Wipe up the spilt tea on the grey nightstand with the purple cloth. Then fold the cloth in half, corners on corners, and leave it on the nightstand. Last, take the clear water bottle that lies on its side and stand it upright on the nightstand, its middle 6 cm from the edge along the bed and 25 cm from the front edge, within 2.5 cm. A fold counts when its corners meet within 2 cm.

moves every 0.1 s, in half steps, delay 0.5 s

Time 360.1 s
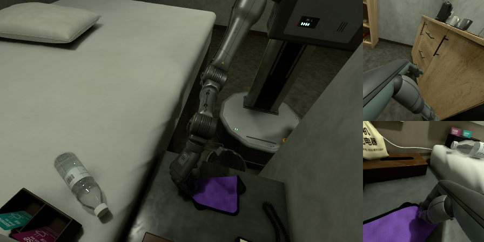C547 R515664315528592473416509446000t518546649i519563650m508553575r488551566l474550560e540621428 L729639334472559424404490528114t518513647i525376648m505376649r485375645l467377622e746634459

hold
hold
hold
hold
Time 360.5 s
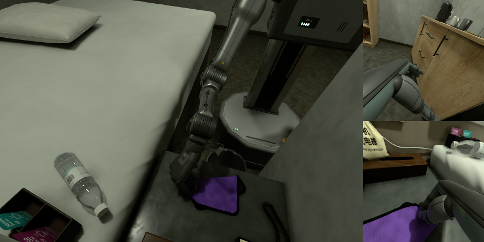C547 R515664315528592473416509446000t518546649i519563650m508553575r488551566l474550560e540621428 L729639334472559424404490528114t518513647i525376648m505376649r485375645l467377622e746634459

hold
hold
hold
hold
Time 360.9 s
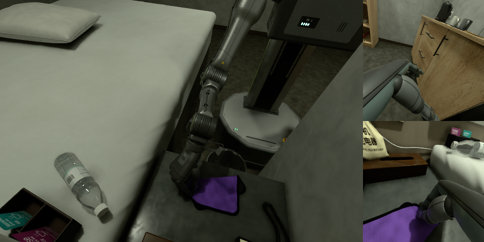C547 R515664315528592473416509446000t518546649i519563650m508553575r488551566l474550560e540621428 L729639334472559424404490528114t518513647i525376648m505376649r485375645l467377622e746634459

hold
hold
hold
hold
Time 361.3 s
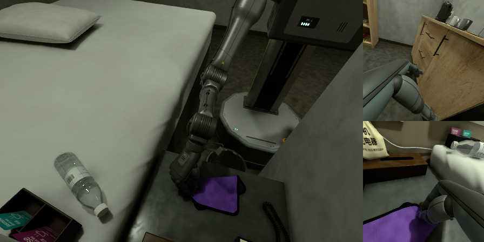C547 R515664315528592473416509446000t518546649i519563650m508553575r488551566l474550560e540621428 L729639334472559424404490528114t518513647i525376648m505376649r485375645l467377622e746634459

hold
hold
hold
hold
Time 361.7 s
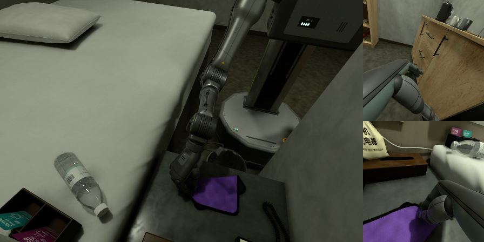C547 R515664315528592473416509446000t518546649i519563650m508553575r488551566l474550560e540621428 L729639334472559424404490528114t518513647i525376648m505376649r485375645l467377622e746634459

hold
hold
hold
R501500502500496500500
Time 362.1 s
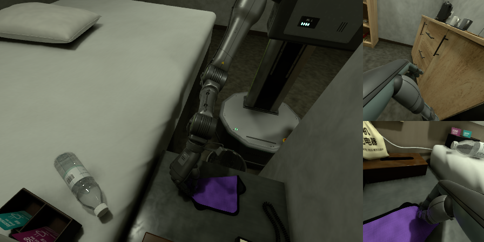C547 R515664315528592473416509446000t518546649i519563650m508553575r488551566l474550560e540621428 L729639334472559424404490528114t518513647i525376648m505376649r485375645l467377622e746634459

R504498499499492503500
R509492496498484504500
R514482493496476505500
R518476488494466506500
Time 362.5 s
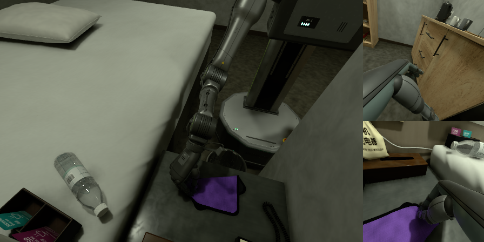C547 R515664315528592473416509446000t518546649i519563650m508553575r488551566l474550560e540621428 L729639334472559424404490528114t518513647i525376648m505376649r485375645l467377622e746634459

R521474481493460507500
R525478476491456508500t502526490
R528488474492454506500
R528498477492456506500
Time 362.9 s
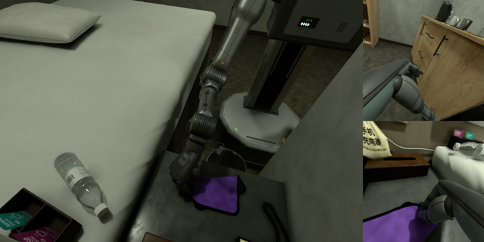C547 R516663314528592474419508442000t518546649i519563650m508553575r488551566l474550560e540621428 L729639334472559424404490528114t518513647i525376648m505376649r485375645l467377622e746634459

R526506481492460506500
R520510487493468504500
R513512494495476503500
R507512500
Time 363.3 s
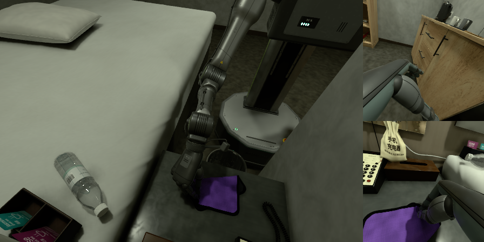C547 R519660311530593477434503425000t518546649i519563650m508553575r488551566l474550560e538619428 L729639334472559424404490528114t518513647i525376648m505376649r485375645l467377622e746634459

R502512503497492499500
hold
hold
R499504503500500500500
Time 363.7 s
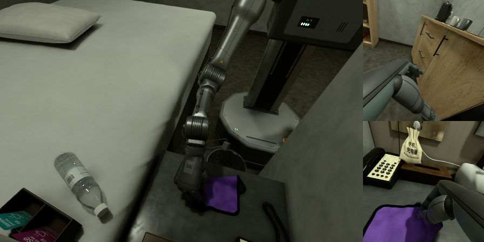C547 R523661308531593480451498413000t518546649i519563650m508553575r488551566l474550560e537618425 L729639334472559424404490528114t518513647i525376648m505376649r485375645l467377622e746634459

hold
hold
hold
R500498500500500500500
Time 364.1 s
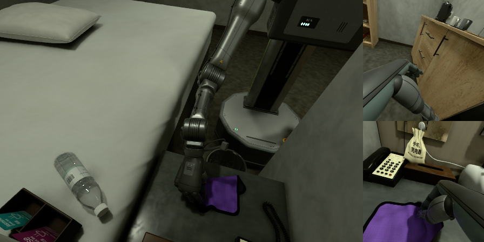C547 R524662308532593481456497410000t518546649i519563650m508553575r488551566l474550560e537617425 L729639334472559424404490528114t518513647i525376648m505376649r485375645l467377622e746634459

hold
hold
hold
R501498502
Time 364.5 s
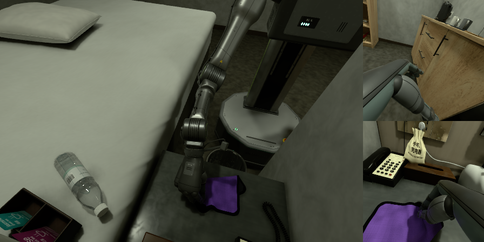C547 R524663308532593481456497410000t519546649i519563650m508553575r488551566l474550560e537617425 L729639334472559424404490528114t518513647i525376648m505376649r485375645l467377622e746634459

hold
hold
hold
hold
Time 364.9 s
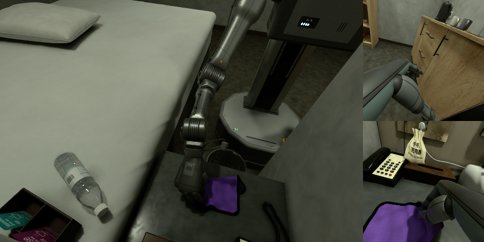C547 R523662308532593481456497410000t518546649i519563650m508553575r488551566l474550560e537617425 L729639334472559424404490528114t518513647i525376648m505376649r485375645l467377622e746634459

Rt502522492i504480492m500500501r500500501l500500501
Rt500505497i501497498m500499506r500499502l500500503
Rt498486499i497516499m500498509r500499506l501497508
Rt497479499i493525500m500500508r500498507l501498505
